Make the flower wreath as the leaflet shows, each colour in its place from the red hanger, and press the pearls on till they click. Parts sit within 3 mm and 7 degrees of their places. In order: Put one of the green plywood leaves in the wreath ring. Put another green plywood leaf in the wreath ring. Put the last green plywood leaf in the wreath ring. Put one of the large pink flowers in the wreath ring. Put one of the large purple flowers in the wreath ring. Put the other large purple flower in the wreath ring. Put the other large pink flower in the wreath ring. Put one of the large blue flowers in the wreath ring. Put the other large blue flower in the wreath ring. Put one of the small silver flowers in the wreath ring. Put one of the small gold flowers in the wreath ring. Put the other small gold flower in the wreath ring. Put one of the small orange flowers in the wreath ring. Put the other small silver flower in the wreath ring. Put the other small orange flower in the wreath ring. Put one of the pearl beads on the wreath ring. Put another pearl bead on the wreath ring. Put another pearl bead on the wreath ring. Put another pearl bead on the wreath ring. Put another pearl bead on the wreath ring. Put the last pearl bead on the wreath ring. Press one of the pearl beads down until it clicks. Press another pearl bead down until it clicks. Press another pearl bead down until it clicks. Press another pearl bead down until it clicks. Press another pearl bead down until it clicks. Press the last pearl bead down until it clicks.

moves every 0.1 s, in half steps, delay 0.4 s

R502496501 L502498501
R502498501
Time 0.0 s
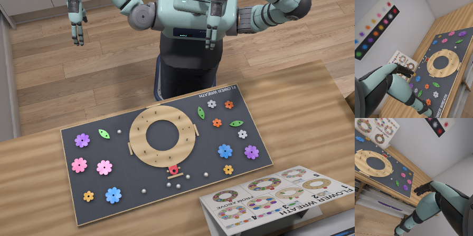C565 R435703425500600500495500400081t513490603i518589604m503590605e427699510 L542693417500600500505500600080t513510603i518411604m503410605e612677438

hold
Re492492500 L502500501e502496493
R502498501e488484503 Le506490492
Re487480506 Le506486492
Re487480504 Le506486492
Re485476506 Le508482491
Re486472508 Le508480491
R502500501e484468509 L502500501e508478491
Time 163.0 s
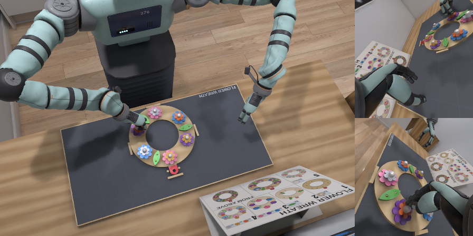C565 R482764363500600500595500470000t513543601i521540604m505543605e400678357 L582750372500600500546500589040t512487605i520434605m505434605e608688461

hold
hold
R494506502
R494508502t500501500i498495498m500495498
Ri497494498
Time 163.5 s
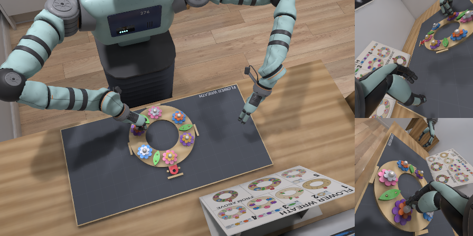C565 R482764363500600500595500470000t513544602i521540605m505543605e400678357 L582750372500600500546500589040t512487605i520434605m505434605e608688461

Rt500502499m500494497
Rt500503499i497493497
Ri497492497m499493497
R494504502t500505498i497492497
R494490502t501506497i496492496m499493496
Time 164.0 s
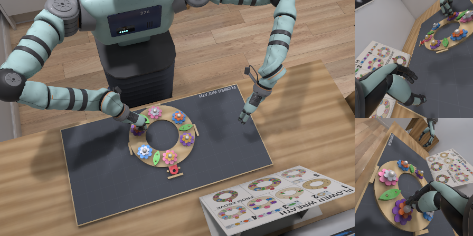C565 R482765363500600500595500470000t514545601i521541605m505544606e400678357 L582750372500600500546500589040t512487605i520434605m505434605e608688461

R492474502t501507497m500492496
R493468504t501508496i497491496
R493470504t501505497i499496498m500494497
R497482505t501505498m499495498
R499492502m499495497
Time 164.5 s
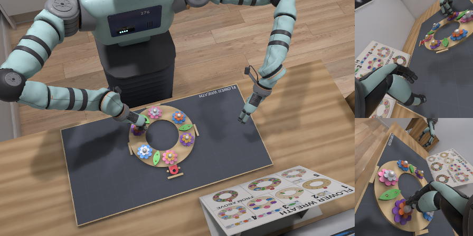C565 R482764363500600500595500470000t513544602i520541605m504543605e400677357 L582751372500600500546500589040t512487605i520434605m505434605e608688461

Rt501509496i497494498m500493496
Rt501508496
Rt501506497i498495498m500495497
Rt500498501i499498500m499499500
Rt499495501i501501500m499501501
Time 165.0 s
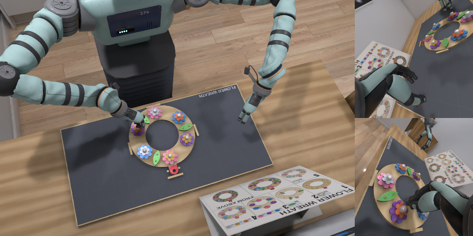C565 R481759363500600500595500470000t513544602i520540604m504542605e399672358 L582750372500600500546500589040t512487605i520434605m505434605e608688461

Rt499496500
Rt498496500
R496498501t498497500i501500500m499500500
hold
Ri501501500
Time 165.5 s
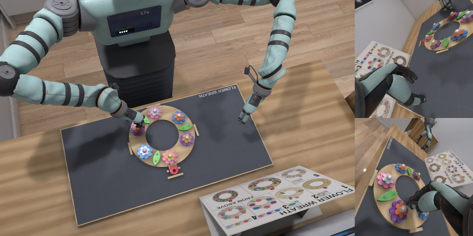C565 R481759363500600500595500470000t513543602i520541605m505542605e399672358 L582750372500600500546500589040t512487605i520434605m505434605e608688461

Rt499498500i502505502m500501501
Rt516506496i506523504m500512505
Rt531516488i506549499m501544507
Rt534527476i504564483m500570493
Rt521533468i501555475m499568477
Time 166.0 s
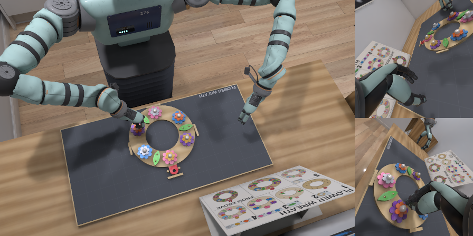C565 R480759363500600500595500470000t513542601i521540604m504542605e398672358 L582750372500600500546500589040t512487605i520434605m505434605e608688461

Rt504530470i497531480m499541477
hold
Rt500507492i496502498m500504496
Rt500497503i493482514m500484511
Rt497484510i490455522m500444515
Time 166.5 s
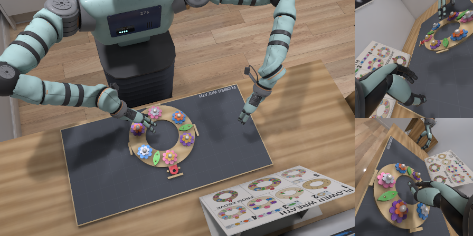C565 R480759363500600500595500470028t549567580i529606595m504609603e398672358 L582750372500600500546500589040t512487605i520434605m505434605e608688461

Rt487472512i492436517m501419489
Rt477464504i495446506m502435463
Rt476468497m501469459
Rt483479495i500484497m501493478
Rt491489498i500494498
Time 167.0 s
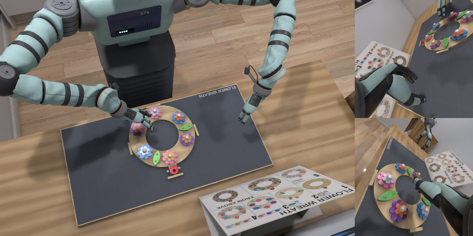C565 R480759363500600500595500470000t545575570i517587605m503586606e398672358 L582750372500600500546500589040t512487605i520434605m505434605e608688461

Rt496496499i500495499
R496500501t498498498m500500499
R490508501i500498500
R488512501i500499500
R492510502
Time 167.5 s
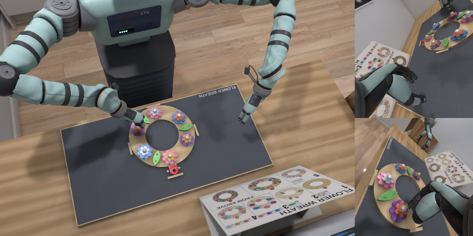C565 R480759363500600500595500470000t519539569i514542605m505537563e398672358 L582750372500600500546500589040t512487605i520434605m505434605e608688461

R497510503
R499516502
R498514501
R496508501
Ri500503501
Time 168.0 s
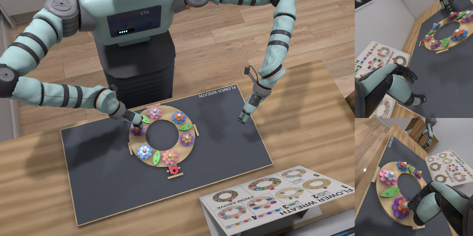C565 R479761363500600500595500470000t518537567i514540605m505537562e397675358 L582750372500600500546500589040t512487605i520434605m505434605e608688461

hold
hold
R496510501i499503501
hold
hold
R494512502i499504501
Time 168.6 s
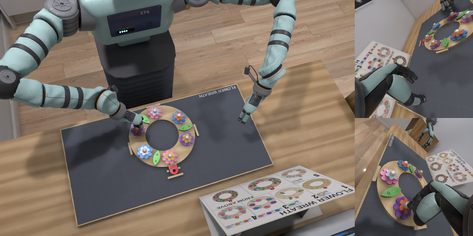C565 R479763363500600500595500470000t518537567i515538604m505537562e397677358 L582750372500600500546500589040t512487605i520434605m505434605e608688461

Ri499505502
Ri499505502
R496508501i498508502e508504498
R497494503i499506502e506492500
R500480508i498507502e507484502
R525476530i499507502e529490494
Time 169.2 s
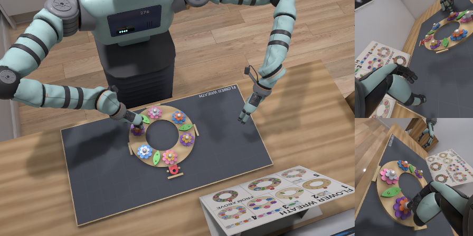C565 R479763363500600500595500470000t518537567i515537604m505537562e397677358 L582750372500600500546500589040t512487605i520434605m505434605e608688461

R548480553i500498500e554504485
R561490568i500498499e576516481
R565498567i500497499e584522482
R551508554i500499500
R529516535i500498500
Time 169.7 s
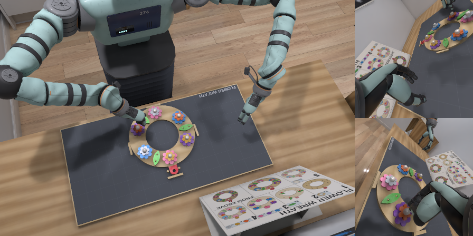C565 R483760367500600500595500470000t518537567i514543606m505537562e400674357 L581750371500600500546500589040t512487605i520434605m505434605e608688461

R511520518i500499500
R500520506
R496512501
R496512499
hold
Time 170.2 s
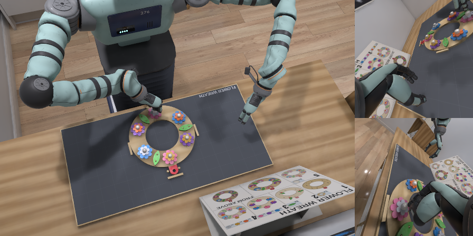C565 R496762381500600500595500470000t518537567i514540605m505537562e418680353 L582750372500600500546500589040t512487605i520434605m505434605e608688461

hold
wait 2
R494494502i500503501
R502480499
R535474492
R567478487e562474505
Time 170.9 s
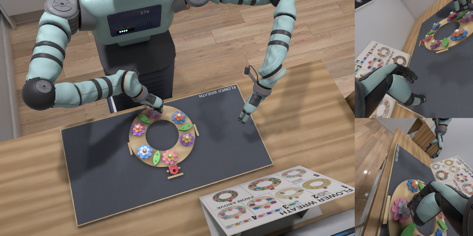C565 R497763381500600500595499470000t518537567i515538604m505537562e419683353 L582750372500600500546500589040t512487605i520434605m505434605e608688461

R585488486e577484509
R587496484e579496513
R567506487
R540516493
R515520496
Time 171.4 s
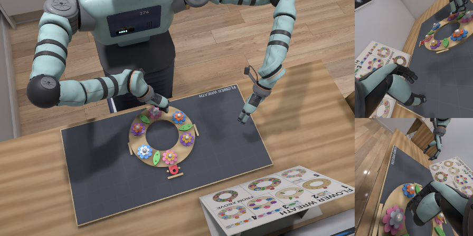C565 R505759379500600500595500470000t518537567i515539604m505537562e426679354 L581750372500600500546500589040t512487605i520434605m505434605e608688461

R502518499
R498512501
R496512499
Ri499502501
Ri499502501
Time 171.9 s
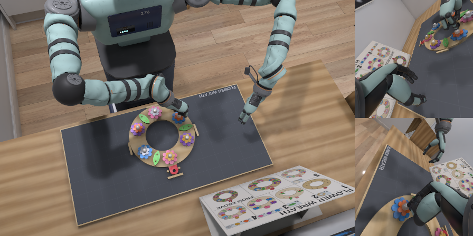C565 R520762376499600500595501470000t518537567i515539604m505537562e440681356 L582750372500600500546500589040t512487605i520434605m505434605e608688461

hold
Ri499504501
R492508500i499504501
R494494500
R498478492i499504501
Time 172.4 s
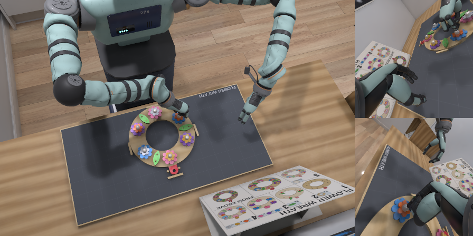C565 R521763376500600500595500470000t518537567i515537603m505537562e440682356 L582750372500600500546500589040t512487605i520434605m505434605e608688461

R509474464
R519480436i500502501
R525488418e515478508
R526496416e522480510
R519506434
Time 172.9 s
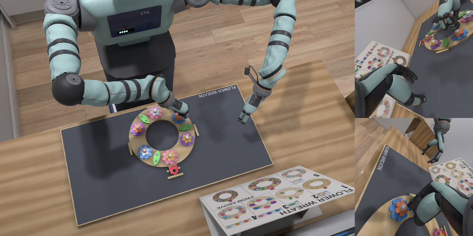C565 R521761374500600500595500470000t518537568i515538604m505537562e440680356 L582750371500600500546500589040t512487605i520434605m505434605e608688461

R511514459
R503518480
R499518496
R497512503
R494512502
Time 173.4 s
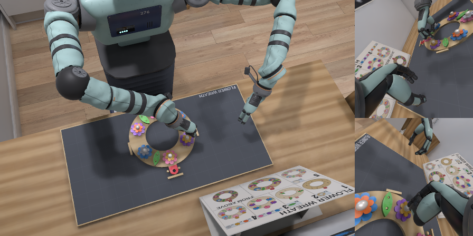C565 R528761355500600500595500470000t518537567i515540605m505537562e444675358 L582751372500600500546500589040t512487605i520434605m505434605e608688461

hold
Ri499501500
hold
R494510502
R494508502
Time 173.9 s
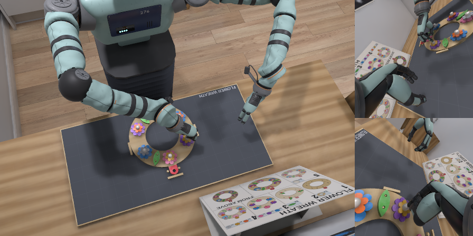C565 R528763353500600500595500470000t518537567i515540604m505537562e445678358 L582750372500600500546500589040t512487605i520434605m505434605e608688461

R490492503
R483476505
R455472511
R424480518i500502501
R405490523
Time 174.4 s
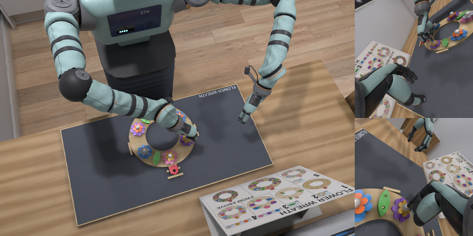C565 R528763353500600500595500470000t518537567i515539604m505537562e445678358 L582750372500600500546500589040t512487605i520434605m505434605e608688461

R396496523i500501500
R396500523i500501500
R396500523
R396500523e405496510
R401502524e413496516
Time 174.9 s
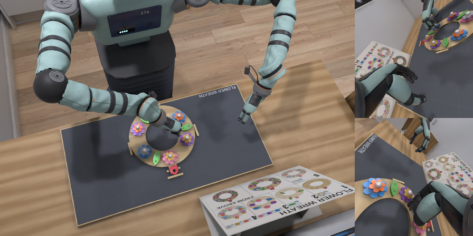C565 R511759356501600499595499470000t518537567i515540605m505537562e430674355 L582750372500600500546500589040t512487605i520434605m505434605e608688461

R424510518e435504514
R449518512
R475522507
R492522502
R499514502i499503501
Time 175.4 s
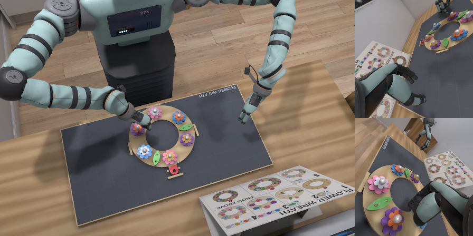C565 R485759362501600499595499470000t518537567i515541604m505537562e403675356 L582750372500600500546500589040t512487605i520434605m505434605e608688461

R494514502i499503501
hold
R494514502
hold
Ri499504502
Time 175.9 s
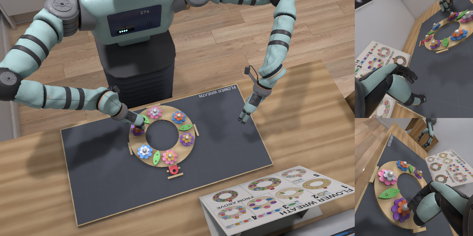C565 R481763363500600500595499470000t518537567i515539604m505537562e397678357 L582750372500600500546500589040t512487605i520434605m505434605e608688461

R494510502
R494496502i499504501
R492476500i499503501
R485446492i500501500
R474430480i500497499
R452448462i500498499
R435472446i500498499
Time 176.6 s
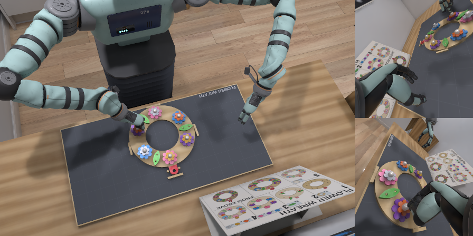C565 R480763363500600500595500470000t518537567i515539604m505537562e397678358 L582751372500600500546500589040t512487605i520434605m505434605e608688461

R426488438e472454533
R425496434i500499500e475466528
R425496434e459502524
R427496433e440536523
R424498438i500501500
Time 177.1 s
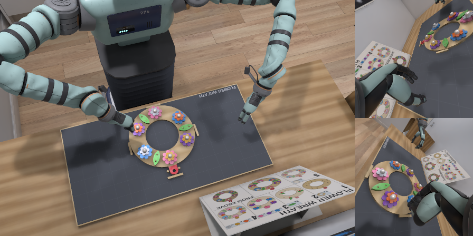C565 R470751354500600500595500470000t518537567i515539604m505537562e388663365 L582750372500600500546500589040t512487605i520434605m505434605e608688461

R425498440i500502501
R440498450i500501500
R459498466
R479498483i500501500
Ri500499500
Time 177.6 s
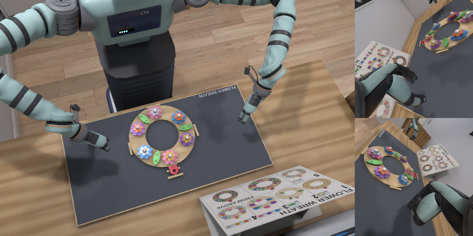C565 R450750336500600500595500470000t518537567i515538604m505537562e375666373 L582750372500600500546500589040t512487605i520434605m505434605e608688461

hold
hold
Ri500501500
hold
R501498502
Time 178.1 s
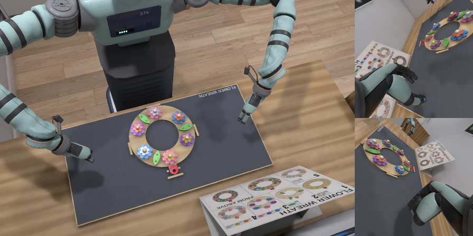C565 R440750327500600500595500470000t518537567i515540604m505537562e370671376 L581750372500600500546500589040t512487605i520434605m505434605e608688461

Ri500499500
hold
R501496502i500499500
Ri500501500
hold
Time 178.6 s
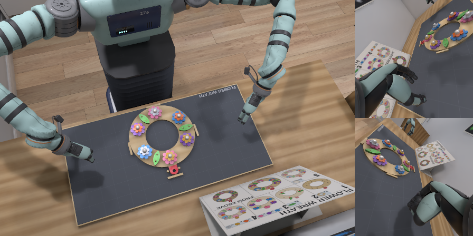C565 R440750328500600500595500470000t518537567i515540604m505537562e370671376 L581750372500600500546500589040t512487605i520434605m505434605e608688461

Rt500501504i499508502m500500503
Rt498493524i498524504m499502517
Rt496473536i501540502m498519535
Rt496458530i503542499m499546537
Rt497460513i502526498m499544524
Rt499478501i503513497m500529507
Rt499490498i502508498m500514500
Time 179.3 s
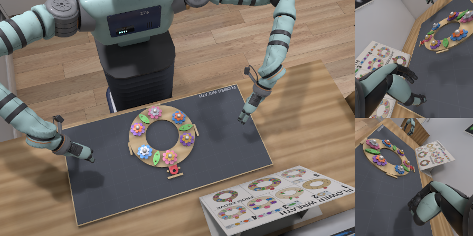C565 R440750328500600500595500470000t518537575i514545606m505536568e370671375 L582750372500600500546500589040t512487605i520434605m505434605e608688461

Rt500495498m500508499
Rt500497499
hold
Rm500501500
hold
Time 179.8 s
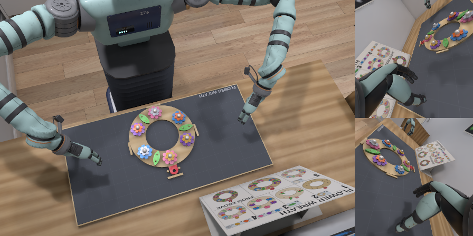C565 R440750328500600500595500470080t513493604i517585605m503584606e370671375 L582750372500600500546500589040t512487605i520434605m505434605e608688461

hold
hold
hold
hold
hold
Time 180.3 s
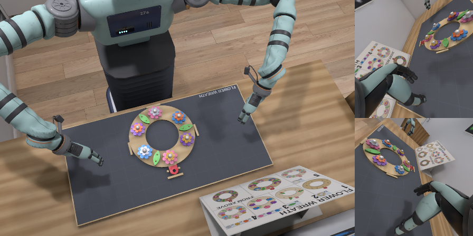C565 R440750328500600500595500470081t513490603i518589604m503589605e370671375 L582750372500600500546500589040t512487605i520434605m505434605e608688461

hold
hold
hold
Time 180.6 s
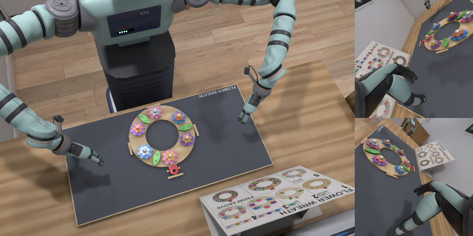C565 R440750328500600500595500470081t513490603i518589604m503589605e370671375 L582750372500600500546500589040t512487605i520434605m505434605e608688461

hold
hold
hold
hold
hold
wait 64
done
